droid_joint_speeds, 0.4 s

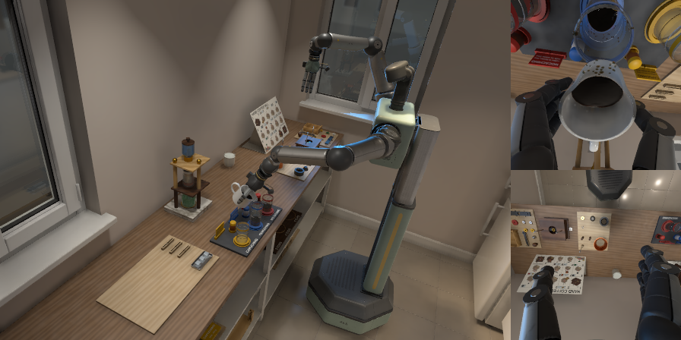R joints 156 12 -142 80 -84 66 40, 525 -193 562, 0 0 -100, 0 100 0, 126, tips 0 -75 145, 23 74 147, 0 74 147, -23 74 147. L joints 106 66 -123 92 -45 -6 23, 643 455 174, 48 -2 -88, 4 100 0, 80, tips 0 51 145, 23 -42 146, 0 -47 147, -23 -40 147. Torso joints 792. Base. Camera 192 1832 1198, 24 -82 -52, -94 -33 9

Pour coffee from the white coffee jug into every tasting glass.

[0.00, 0.00, 0.00, 0.00, 0.00, 0.00, 0.00, 0.00, 0.000, 0.000, 0.000, 0.000, 0.000, 0.000, 0.000, 0.000, 0.000, 0.000, 0.000, 0.000, 0.00, 0.00, 0.00, 0.00, 0.00, 0.00, 0.00, 0.48, 0.000, 0.000, 0.000, 0.000, 0.000, 0.000, 0.000, 0.000, 0.000, 0.000, 0.000, 0.000, 0.000, 0.000, 0.000, 0.000]
